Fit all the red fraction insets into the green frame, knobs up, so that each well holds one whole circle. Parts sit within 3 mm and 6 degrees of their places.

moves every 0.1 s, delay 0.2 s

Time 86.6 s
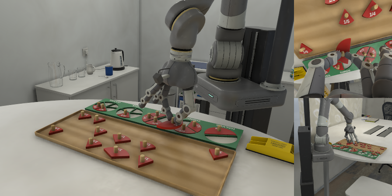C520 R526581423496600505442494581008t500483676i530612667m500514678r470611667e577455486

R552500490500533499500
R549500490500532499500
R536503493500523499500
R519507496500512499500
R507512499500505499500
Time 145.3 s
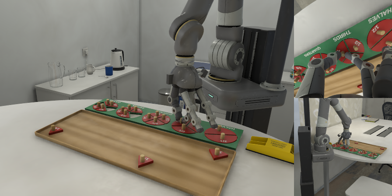C520 R529590443501600496551496414010t500483676i530617663m500516678r470620661e574453501

Rt500499500m500500499
Rt500497500m500502499
Rt500496500m500503499
Rt500496500m500504500
Rt500496500i500503498r500502499
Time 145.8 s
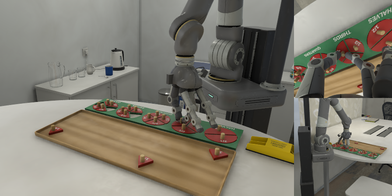C520 R529590443501600496551496414013t500481676i530617663m500517677r470620661e574453501

Ri500505496m500502501r500503497
Ri500506495r500504497
R500497500i500505496
R500493500r500504496
R501487499500501500500
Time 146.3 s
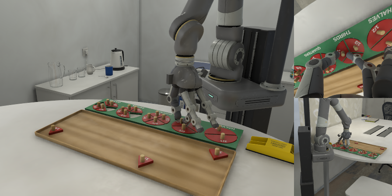C520 R529590443501600496551496414020t500477676i530623659m500520678r470622659e574453501

R503484495500504500500
R508488481500513500500
R512494467500523499500
R515498459500528499500i500500499
R517500457500530500500
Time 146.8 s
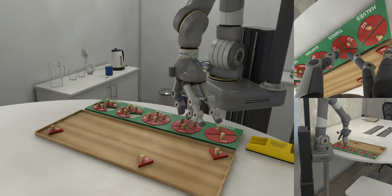C520 R533583435501600495533495406020t500477676i530624657m500520678r470625657e576453501

R518500457499531500500i500501499
R518500457498531500500i500505496
R518500456498531500500i500505496
R518501455499531500500i500503497
R517502458499529500500
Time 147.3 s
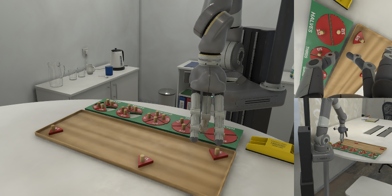C520 R542583410498600495474495404020t500477676i530625657m500520678r470625657e569456489

R511504472498519500500
R505505488498509500500i500503497
R501504498
R500502500
R500501500
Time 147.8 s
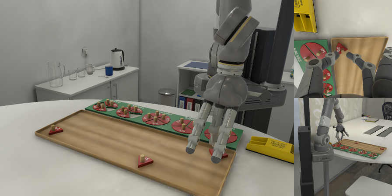C520 R548585397496600495445494417020t500477676i530622659m500520678r470625657e566459479

hold
Ri500503497
hold
R500501500
R500505500
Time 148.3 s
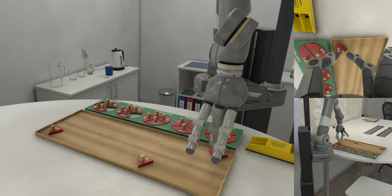C520 R548586397496600495445494416020t500477676i530622659m500520678r470625657e566459479

R500509501i500502498m500499500
R500511501t500501500i500501499m500498500r500498502
R500510500t500500501i500503497m500499500r500500501
R500507500t500501500i500502498m500498500r500498502
R499504500t500504500i500504497m500496500r500500499
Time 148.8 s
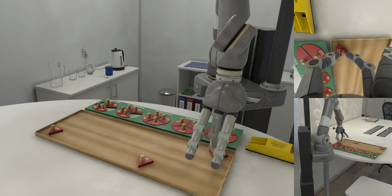C520 R548590397496600495446494416019t500477676i530621660m500519678r470624657e565460477

Rt500506500m500495500
R500500500m500495500
Rt500505500m500495500
Rt500501500m500499500
Rt500501499i500498502m500498499r500504496
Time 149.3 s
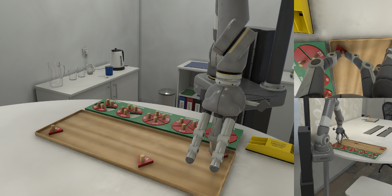C520 R547591397496600495445494416009t500482676i530625657m500515679r470619662e564460476

R500499500i500496503r500503497
R500494500i500496504
R499488501i500496503r500503497
R497481504500503500500
R492477510500508500500
R479482523500518500500
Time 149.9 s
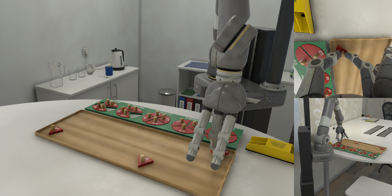C520 R547588397496600495445494417010t500482676i530620661m500514678r470617664e566459479

R467491535500528499500
R459497542500535499500
R456499546501538500500
R457500547501538500500
R457500546501538500500
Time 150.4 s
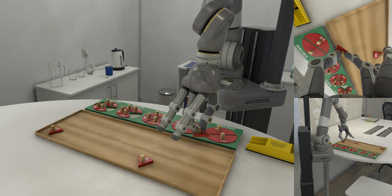C520 R531581414495600496412494452009t500482676i530619661m500514678r470616664e569455491

R456500546501538500500
R456500546501538500500
R456500546501538501500
R457500545501537501500
R458500544500535501500
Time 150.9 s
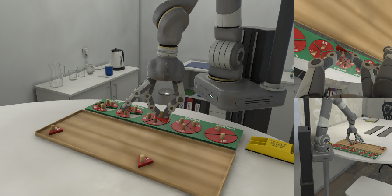C520 R507581440495600501403495525009t500482676i530619661m500514678r470616664e567454496

R462501539500532501500
R475504526501521500500
R488508513501510500500
R495511504501504501500
R500513501
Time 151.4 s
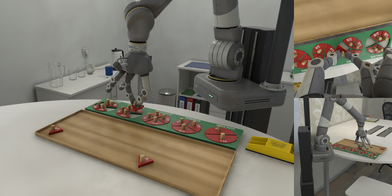C520 R488582460497600504431495572010t500482676i530619661m500515678r470616664e560456496

R500511499
R500506499
R501503500
hold
hold
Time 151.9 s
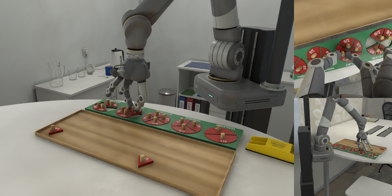C520 R487587460496600505432494573010t500482676i530619661m500514678r470616664e558457494

hold
R501500500500500501500
R501501501501500502500
R501502501
R500503500
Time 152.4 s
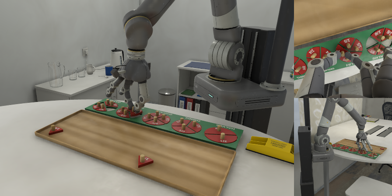C520 R488588461495600505432492573010t500482676i530619661m500514678r470616664e559457494

R500505500
R500505500
R500503500
R500502500
hold
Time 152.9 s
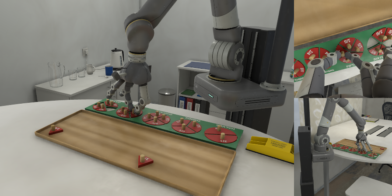C520 R488590460494600506432492573010t500482676i530619661m500514678r470616664e558457493

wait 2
Rt500501500m500499500r500503498
Rt500499500m500499500r500501500
Rt500498500m500502500
Rt500497500m500503500
Rt500496500m500505500
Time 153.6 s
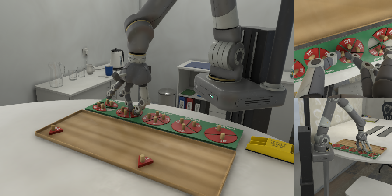C520 R488590460494600505432492573010t500481676i530619661m500515678r470617664e558457493

Rt500497500i500502499m500505500r500503498
Ri500503497r500506495
Ri500504497r500507494
R500498501
R500495501i500505496
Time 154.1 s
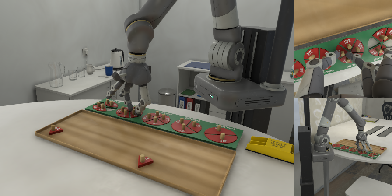C520 R488590460494600505432492573020t500478676i530621660m500520678r470619662e558457493

R500490499500499500500i500503497r500502498
R500485497500498500500
R502485488500491499500i500502498
R504490472500479499500i500504497r500501499
R505496458500469500500
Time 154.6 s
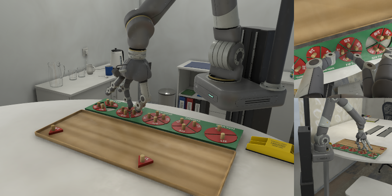C520 R488585459494600505430492571020t500477676i530622660m500521678r470624658e560456495

R505499448500463500500i500502498
R506500445500460499500
R506500445500459499500e490508480
R507500445500458500500
R507500444499458500500
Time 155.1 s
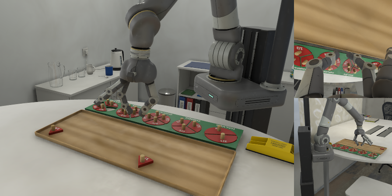C520 R491583434493600501401493512020t500477676i530625657m500521678r470624657e556459486

R506500444499459499500
R506500445500459499500
R506501447499461500500
R506501450499463500500
R504503462499471500500
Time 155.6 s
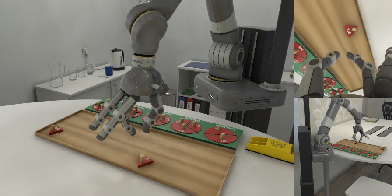C520 R495583402495600497423494436020t500477676i530625657m500521678r470624657e547467474

R501506479499484500500
R501505492499494500500
R501503498
hold
hold
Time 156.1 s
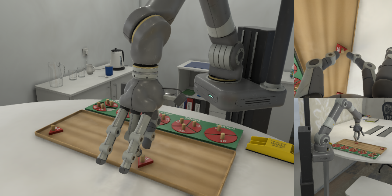C520 R496585387497600495451494413020t500477676i530625657m500521678r470624657e542472468

R499500501500500500500
hold
hold
R500504501
R500509501t500501500m500498500
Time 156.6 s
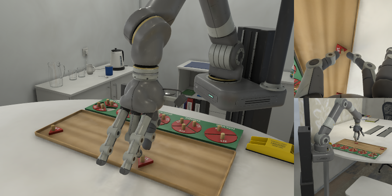C520 R496586388497600495451494413020t500477676i530625657m500521678r470624657e542472468

R499511501i500498502m500497499r500498502
R499510501i500499500m500499500r500501500
R500507501t500502499i500498502m500498499r500498501
R500504500t500504500i500501499m500496500r500501499
R500502500t500505500m500495500
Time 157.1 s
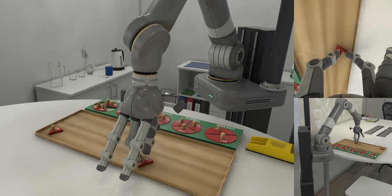C520 R496591388497600495451494413018t500478676i530623658m500519678r470625657e541473467

hold
Rt500505500m500495500
Rt500501500m500499500
Ri500502498m500498499r500501499
R500499500i500501499r500500499
R500495500r500499500
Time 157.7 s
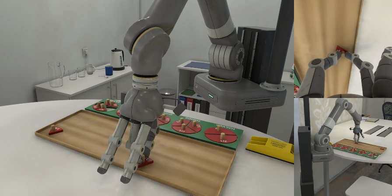C520 R496591388497600495451494413009t500483676i530622660m500515679r470622659e540474467

R500489501t500501499i500501499
R499481504500502500500
R496476509500506500500
R490482525500515500500
R484490541500524500500
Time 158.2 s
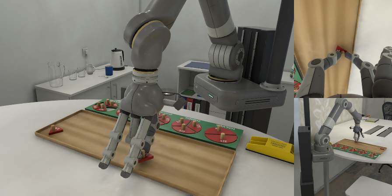C520 R496585389497600495449494414010t500482676i530619662m500515678r470616664e543471470

R481496550500530500500
R480498553500532500500
R480500554500532500500
R479500554501533499500
R479500555501533499500
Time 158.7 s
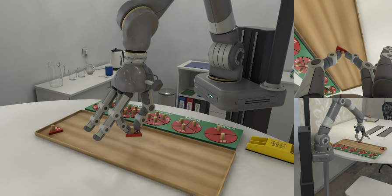C520 R486581414494600496413493451010t500482676i530619662m500515678r470616664e548463481

R479500554500533500500
R479500554501533500500
R480500554501532500500
R479500554501532500500
R479499554500532500500
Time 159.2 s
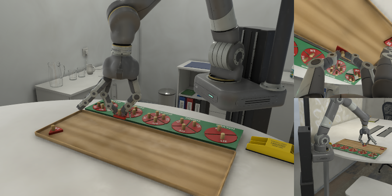C520 R475581444494600500401494513010t500482676i530619662m500515678r470616664e550460489

R480500551500531500500
R482501547501528500500
R488504532501519500500
R494507516501510500500
R498511505501504500500
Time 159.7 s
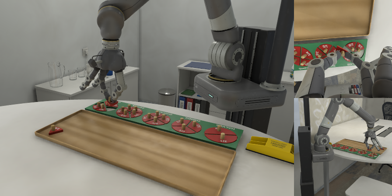C520 R464581470496600503422495562010t500482676i530619662m500515678r470616664e548460493

R499513501
R500511500
R500506500
R500503500
R500501500500500501500
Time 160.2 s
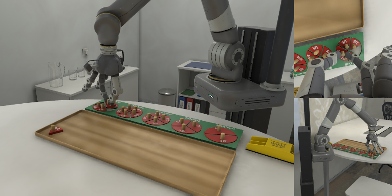C520 R463587474496600504429494570010t500482676i530619662m500515678r470616664e544462492

hold
hold
R501500500
R501501500
R501502501500500501500
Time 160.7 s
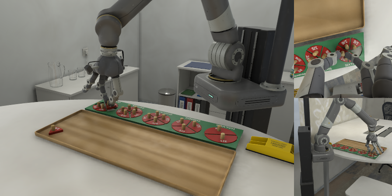C520 R463588475495600504429494570010t500482676i530619662m500515678r470616664e544462492

R500503501
R500504500
R500505500
R500504500
R500502500
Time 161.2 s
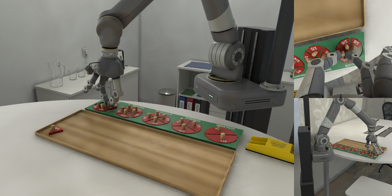C520 R463589475495600504429493570009t500482676i530619662m500515678r470616664e544462491

hold
hold
Ri500502499m500499500r500504497
Rt500501500i500501499r500502499
Rt500499500i500499500m500501500r500501500
Rt500497500i500500501m500502500r500499501
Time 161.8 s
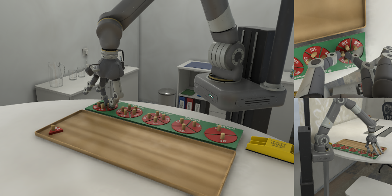C520 R463590475495600504429493570010t500482676i530620662m500515678r470617664e544462491

R500501500t500496500m500504500
Rt500496500m500504500
Ri500502498m500504500r500503497
Ri500504497r500505495
R501499500
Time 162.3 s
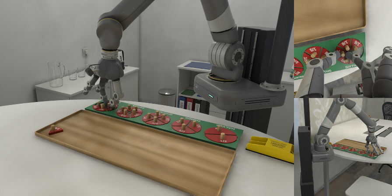C520 R463590475495600504429493570017t500478676i530619662m500519678r470617664e544462491

R500496500r500504497
R500492500i500502499r500503498
R499487499500501500500r500502498
R497484496500503500500i500501499r500501499
R487487485500511500500r500501499
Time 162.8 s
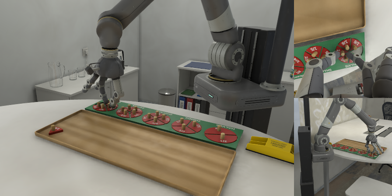C520 R463588475495600504429493570020t500477676i530624658m500521678r470623658e545462492

R476493473500521499500r500505496
R468499463500528499500i500502498
R465501458500531500500r500502498
R464500457500533500500i500503497
R464499457500533500500
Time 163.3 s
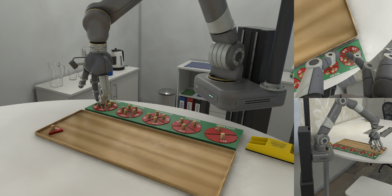C520 R451583461497600506458494591020t500477676i530622659m500521678r470625657e536470481

R463500457500532501500
R464501458499532501500
R468501462499529501500
R471502467499526501500
R479504477499518501500
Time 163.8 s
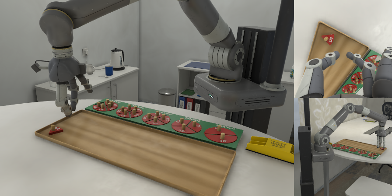C520 R432583437502600507521493598020t500477676i530622659m500521678r470624657e519492464

R489506489499509501500
R496504497
R499502500
hold
hold
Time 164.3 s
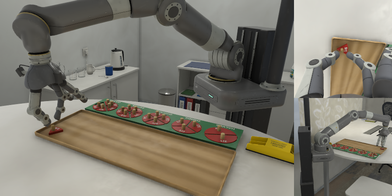C520 R424585429503600506543494590020t500477676i530622659m500521678r470624657e513503460

R500500500
hold
hold
R499503500
R499508501t500502500i500503497m500498500
R500511501i500501499m500497499r500499501
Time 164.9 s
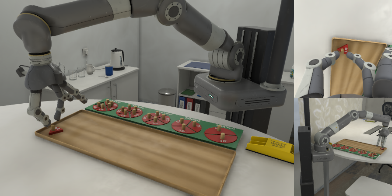C520 R424586428503600505542494590020t500477676i530622659m500521678r470624657e513503460

R500511500i500503497m500498500r500501499
R500508500i500504496
R500505500t500502500i500504497m500498500r500501499
Rt500505500m500495500
Rm500495500
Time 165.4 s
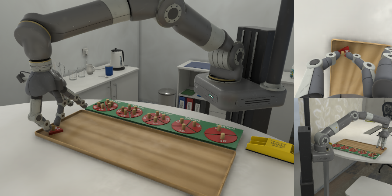C520 R424591429503600505542494590016t500479676i530621660m500519678r470624657e513504460

Rt500505500m500495500
Rt500501500m500499500
Ri500498502m500498499r500498502
Ri500496503r500496503
R500497501t500501499i500496504r500495504
R501491501i500496503
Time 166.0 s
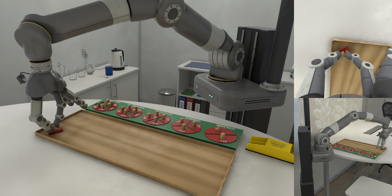C520 R424591428503600505542494590010t500482676i530623658m500515678r470623658e513504460

R502482503500498500500
R504476508500495500500
R511480521500487500500
R519489535500478500500
R524494544500472500500r500499501
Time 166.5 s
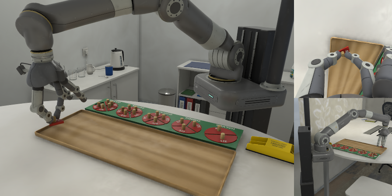C520 R426583433502600506533494594010t500482676i530619662m500515678r470620661e517496463

R527497550501468500500
R529499555501466499500
R531499557501464499500
R532499559500463499500
R532500557500464499500
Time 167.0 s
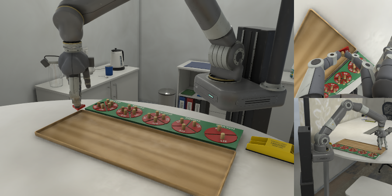C520 R441581461497600506470494595009t500482676i530619661m500515678r470619661e531473480

R527501549501469499500
R517504531501479499500
R508508515501490499500
R502513505501497499500
R500514501
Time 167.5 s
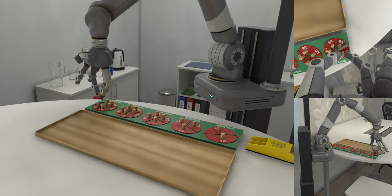C520 R453583483495600504429494570009t500482676i530619661m500515678r470619662e540463494

R500510500
R500505500
hold
hold
R501501499501500502500
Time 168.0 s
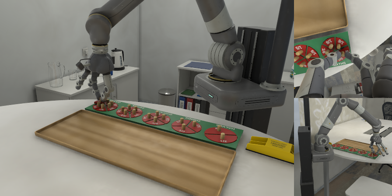C520 R453588484496600504429494570009t500482676i530619661m500515678r470619662e538465493

R501502499502499503500
R501502499501499502500
R500502500
R500503500
R500504500
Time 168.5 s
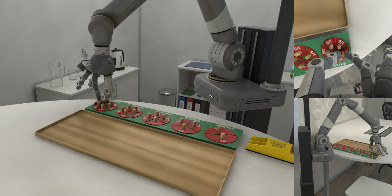C520 R454588483493600506428491569009t500482676i530619661m500515678r470619662e539464492

R500503500
R500502500
hold
hold
hold
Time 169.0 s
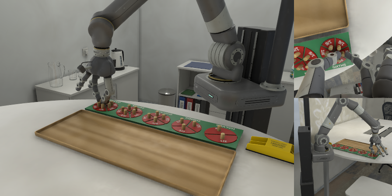C520 R454590483493600506428491569009t500482676i530619661m500515678r470619662e539465492

Rm500499500
Rt500501500m500499500
Rt500498500m500502500
Rt500497500m500503500
R500501500t500495500m500504500
Rm500504500r500501499
Ri500503498r500503498
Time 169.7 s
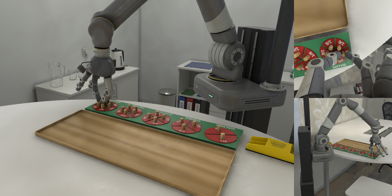C520 R454590483493600506428491569012t500481676i530619661m500517678r470619662e539465492

Ri500504497r500504497
R501498500i500504497r500504497
R500494500i500502498r500502498
R500486500i500502498
R500474500r500501499
